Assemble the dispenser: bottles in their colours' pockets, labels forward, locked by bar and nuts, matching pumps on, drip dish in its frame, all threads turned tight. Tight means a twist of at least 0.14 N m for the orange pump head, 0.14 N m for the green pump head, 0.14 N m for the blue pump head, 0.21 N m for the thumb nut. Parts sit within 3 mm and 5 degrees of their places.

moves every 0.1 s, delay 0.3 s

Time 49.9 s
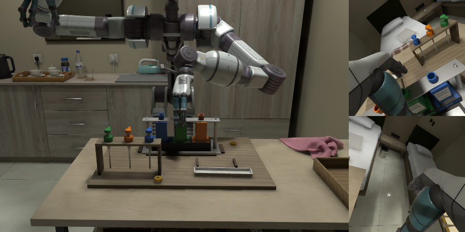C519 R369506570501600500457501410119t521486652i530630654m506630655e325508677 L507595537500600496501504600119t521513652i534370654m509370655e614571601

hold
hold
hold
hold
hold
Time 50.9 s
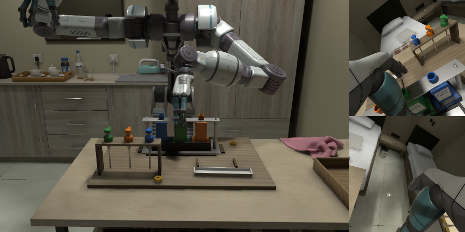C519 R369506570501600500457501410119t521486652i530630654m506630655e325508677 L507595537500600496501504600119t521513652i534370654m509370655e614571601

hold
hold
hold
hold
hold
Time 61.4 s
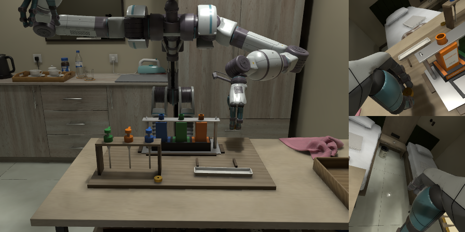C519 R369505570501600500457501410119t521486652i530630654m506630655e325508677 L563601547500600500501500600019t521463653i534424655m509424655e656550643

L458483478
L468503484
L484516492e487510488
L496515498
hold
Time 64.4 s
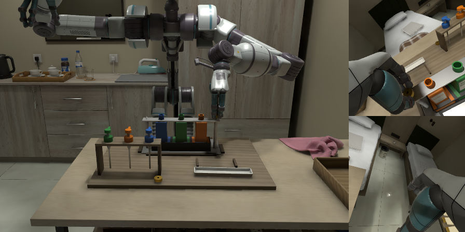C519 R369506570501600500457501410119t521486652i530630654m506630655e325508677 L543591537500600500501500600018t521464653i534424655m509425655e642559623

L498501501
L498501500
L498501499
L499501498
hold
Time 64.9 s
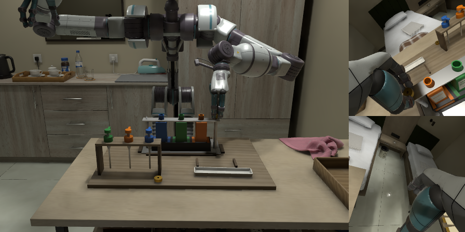C519 R369506570501600500457501410119t521486652i530630654m506630655e325508677 L543592537500600500501500600018t521463653i534424655m509424655e642559623

L500501498
hold
L500501499
L500501500
hold
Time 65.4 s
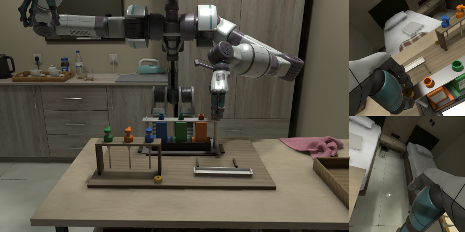C519 R369506570501600500457501410119t521486652i530630654m506630655e325508677 L543592537500600500501500600018t521464654i534425654m509425654e641560623

hold
Lt501492498i500503499m500503499
L500500500t500499500i500501500m500501500
Lt500501500i500499500m500499500
hold
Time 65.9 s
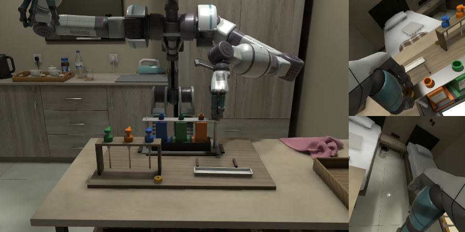C519 R369506570501600500457501410119t521486652i530630654m506630655e325508677 L543592537500600500501500600018t521464653i534425654m509425654e641560623

Lt500501500i500499500m500499500
Li500499500m500498500
Lt500504500i500495500m500495500
Lt500506500i500492500m500489500
Lt500504500m500492500
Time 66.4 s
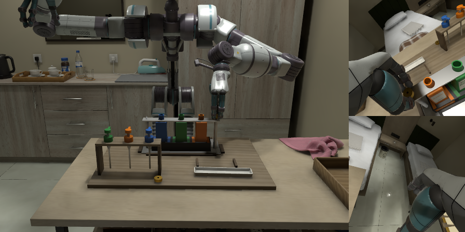C519 R369506570501600500457501410119t521486652i530630654m506630655e325508677 L543592537500600500501500600022t521466654i534423655m509424655e641560623

Lt500501500m500496500
L500500499
L500501497
L502502493t500499500
L510502486
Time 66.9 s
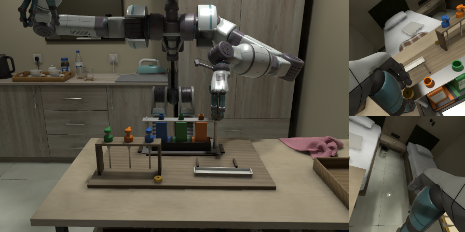C519 R369506570501600500457501410119t521486652i530630654m506630655e325508677 L543592537500600500501500600035t521471654i534415655m509414655e641560623

L516501480
L511500474t501496499
L498500472t502492498
L482501481t503491498
L473501494499500500500t504493499
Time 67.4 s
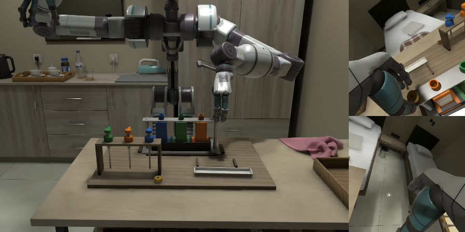C519 R369505570501600500457500410119t521486652i530630654m506630655e325508677 L548592530500600501501499600040t519475654i534415655m509415655e641559622

L475500512t505497500e491505492
L486500524e501501502
L505499526t501504501
L518501520t499507502
L526501505t495510502
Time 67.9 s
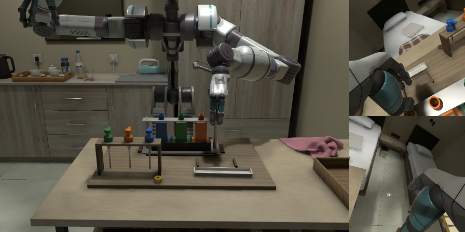C519 R368506569501600501457501410119t521486652i530630654m506630655e325508677 L539592527500600500502500600027t523463652i534415655m509415655e636562616

L527501489t489509501
L517501476t488501500
L501501471t489492498
L483501479t496490499
L474501492t500490499e483506482
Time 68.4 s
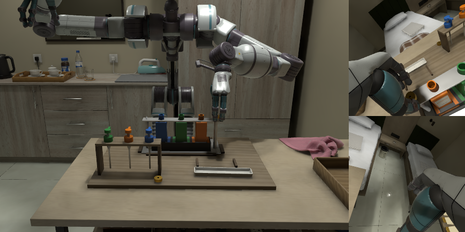C519 R369505570501600500457500410119t521486652i530630654m506630655e325508677 L547592530500600500501500600044t521479654i534415655m509415655e641559622

L476500511t504493500
L485500524t507498500
L503501527t507503501
L517501522t505512503
L526501507t498518504
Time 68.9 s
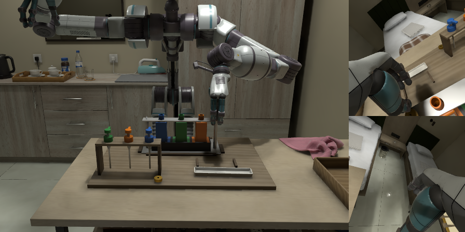C519 R368506569501600501457501410119t521486652i530630654m506630655e325508677 L539592527500600500502500600025t516460651i534415655m509415655e636562617

L528502491t490520504
L519503478t488520503
L508506474t481516503
L494508479t478508501e487503485
L485508491t476498500
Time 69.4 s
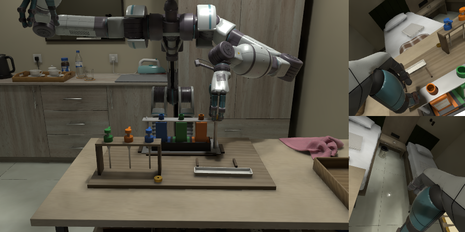C519 R367506571501600500457501410119t521486652i530630654m506630655e325508678 L544590531499600499502501600032t543468652i534415655m509415655e640560621

L485508508t477491499
L492507520t478486498
L506506524t480486497
L520505519t483492498
L531505504t484496498
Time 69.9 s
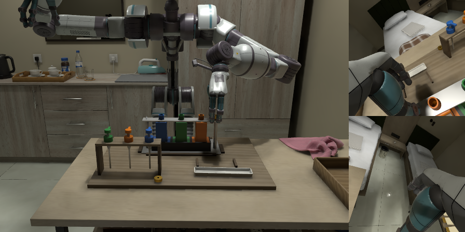C519 R369506569501600501457501410119t521486652i530630654m506630655e325508677 L539591528499600501501499600043t524478654i534415655m509415655e635562616

L532505488t486494498
L516503475t496493498e502494499
L497501472t511501502e490499485
L479499481t515503502
L471500496t514503502
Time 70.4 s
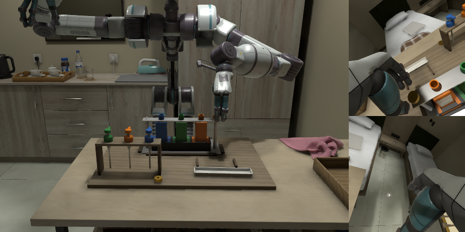C519 R369505570501600500457500410119t521486652i530630654m506630655e325508677 L548592531500600500501500600031t505467651i534415655m509415655e642559623

L476499513
L487500525
L506501526
L518501523t499506501
L518501518499500500500t496507501
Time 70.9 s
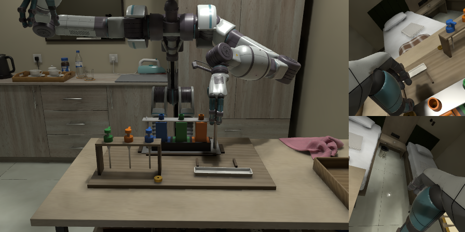C519 R368506569501600500457501410119t521486652i530630654m506630655e325508677 L538592527500600500502500600029t521465653i534415655m509415655e635562616

L511501513498500500500t491506500
L504501506t493502500
L501502502t498499500
L499501500t500498500
hold
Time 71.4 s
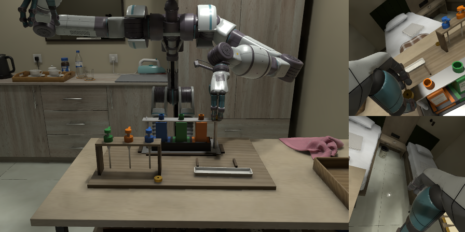C519 R369505570501600500457501410119t521486652i530630654m506630655e325508677 L543592537500600497501503600036t521472653i534415655m509415655e642561624

Lt501498500
hold
L501501500
L501501500
hold
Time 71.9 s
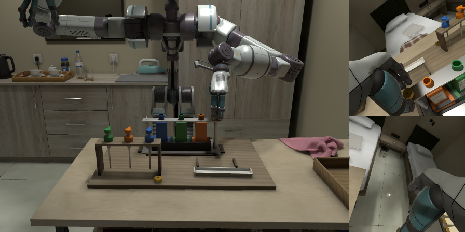C519 R369506570501600500457501410119t521486652i530630654m506630655e325508677 L543593537500600497502503600034t521470654i534415655m509415655e642561624

hold
L500500497501500500500
L502499493502500500500
L510499486502500500500e501493497
L516500480
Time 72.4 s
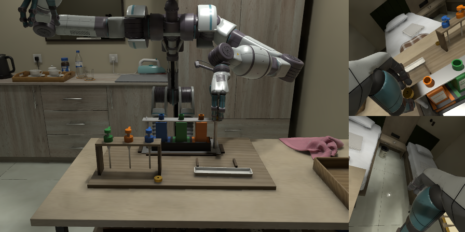C519 R369506570501600500457501410119t521486652i530630654m506630655e325508677 L543593537500600498502502600033t521469654i534415655m509415655e642561624

L511500474
L497500472t501493499
L482500480t502492498
L474500494t504493499
L476501512t504497499
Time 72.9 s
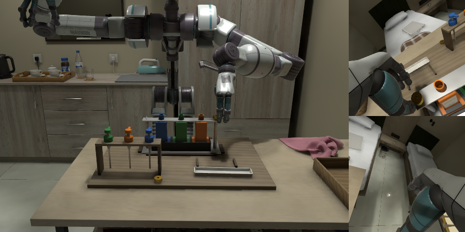C519 R369505570500600500457500410119t521486652i530630654m506630655e325508677 L548593528500600500502500600039t518474654i534415655m509415655e640559621

L486499524t504501500e501501502
L505499526t501503501
L519500520t499508502
L526501505t495510502
L527502489t489511502
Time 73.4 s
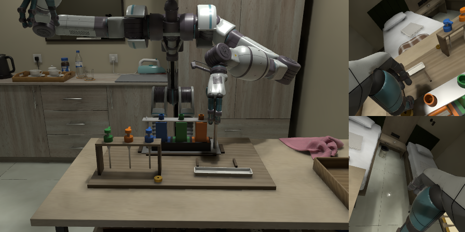C519 R368506570501600501457501410119t521486652i530630654m506630655e325508678 L538592530500600500502500600026t525461651i534415655m509415655e637561618

L517502475
L501501471t489492499
L483500479t495490498
L474500493t500490499
L476500511t503493499e491504491
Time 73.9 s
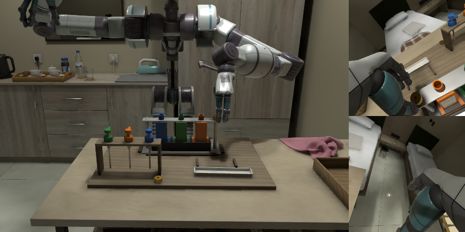C519 R369505570501600500457500410119t521486652i530630654m506630655e325508677 L548593529500600500501500600044t519479654i534415655m509415655e640560621

L486500524t506498500
L504500527t506504501
L518501523t504511503
L527500511t498519505
L531502498t489523505
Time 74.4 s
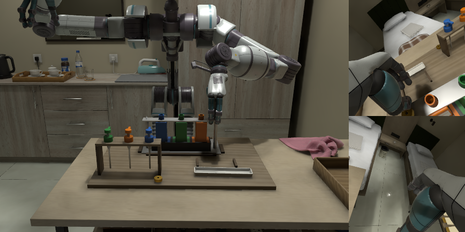C519 R368506569501600501457501410119t521486652i530630654m506630655e325508678 L539592530500600499502501600019t520454649i534415655m509415655e637561618

L526504484t483525505
L516507474t479517503
L496510475t484507500
L481509483t483499499e483507481
L469504496t491494499
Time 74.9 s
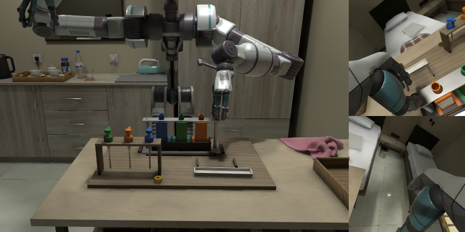C519 R368505571501600500457500410119t521486652i530630654m506630655e325508678 L548590530499600500501500600041t530476654i534415655m509415655e642559622

L467499508t499493500
L476498520t507493500
L490498526t515498502
L505498524t519506504
L516499518t520515506
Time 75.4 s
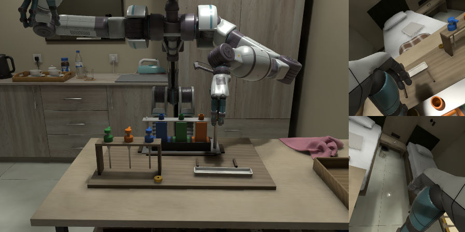C519 R369506569500600501457501410119t521486652i530630654m506630655e325508677 L539593526500600500502500600033t496468649i534415655m509415655e635562616

L522499510t519523508
L523500502t518527507e515489514
L515503489t520524505
L504502477t517516502
L489501477t502499500
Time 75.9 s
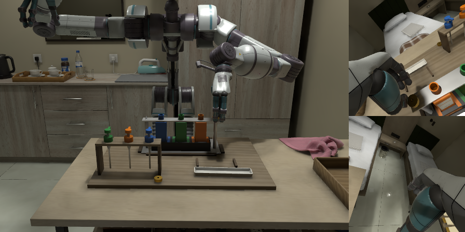C519 R368506570501600500457501410119t521486652i530630654m506630655e325508678 L547592532500600499502501600032t518467653i534415655m509415655e643559624

L476501485t498489499
L467501496t500480499
L465500507t509482499
L474500518t516488500
L487500525t518496501e503501504
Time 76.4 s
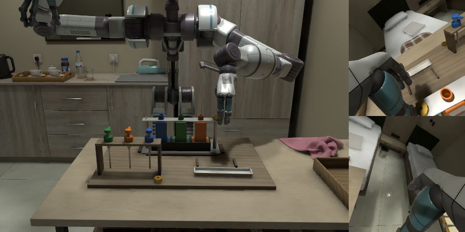C519 R369505570500600500457501410119t521486652i530630654m506630655e325508677 L545593525500600500503500600045t513480653i534415655m509415655e637561617

L507500522t513503501
L524499513t500505501
L532501503t497506501
L532502494t490509502
L525503483t482511502
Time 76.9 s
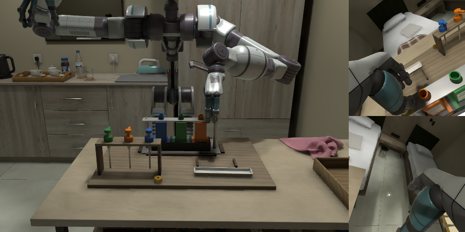C519 R368506570501600500457501410119t521486652i530630654m506630655e325508678 L539592533500600499502501600027t529463652i534415655m509415655e639561620

L515506476t473510502
L501506476t466505501
L490507483t464496500e485504483
L481507494t464487498
L479507503t469480496
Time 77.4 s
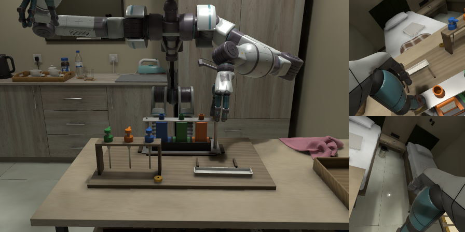C519 R367506571501600500457501410119t521486652i530630654m506630655e325508678 L545591528498600500501500600045t545480653i534415655m509415655e639560620

L487506513t476477495
L500505519t485476495
L517504516t492480495
L529503510t494486496
L536503501t492493497
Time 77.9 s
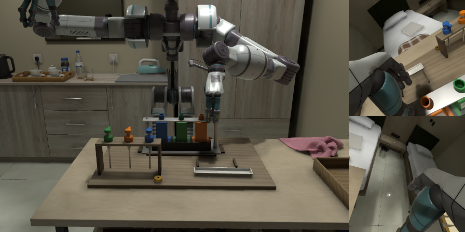C519 R368506570501600500457501410119t521486652i530630654m506630655e325508677 L536592530499600501500499600039t512475653i534415655m509415655e635563616

L537504496t485497498
L529505499t478500499e517488516
L518506506t473502500
L504507507498501498500t471501499
L488507506497502499500t490504500
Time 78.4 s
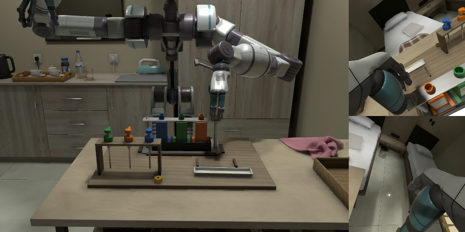C519 R367506571501600500457501410119t521486652i530630654m506630655e325508678 L544591534498600500501500600026t537462651i534415655m509415655e642559624

L485500504t508506502
Lt513505502
hold
Lt506502500
Lt502501500
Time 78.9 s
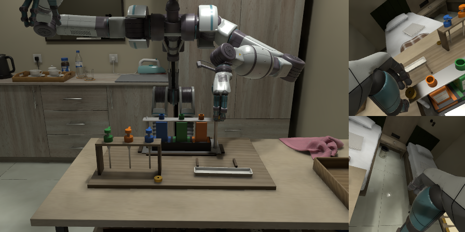C519 R369506569500600500457501410119t521486652i530630654m506630655e325508677 L544593537500600497502503600031t512467652i534415655m509415655e642560624

hold
L500501499
hold
hold
hold
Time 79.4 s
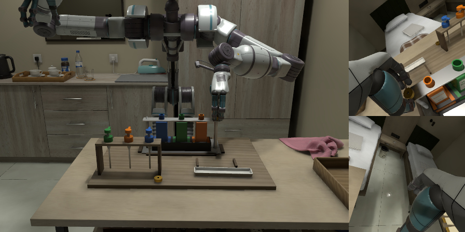C519 R369505570500600500457501410119t521486652i530630654m506630655e325508677 L544593537500600497502503600034t521469653i534415655m509415655e642560624

hold
L500500501t500497500i500504500m500504500
L500499501t500495500i500505500m500505500
L500499501i500505500m500505500
Lt500496500i500505500m500505500
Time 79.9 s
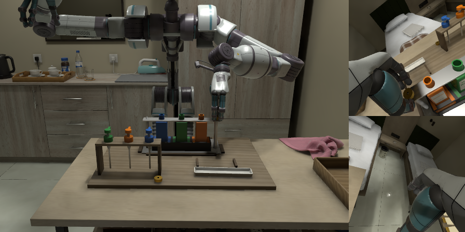C519 R369506570501600500457501410119t521486652i530630654m506630655e325508677 L544593537500600497502503600034t521469653i534415655m509415655e642560624

L500501500t500496500i500505500m500505500
Lt500501500i500505500m500505500
Li500505500m500505500
Li499500500m500505500
Lm500502500
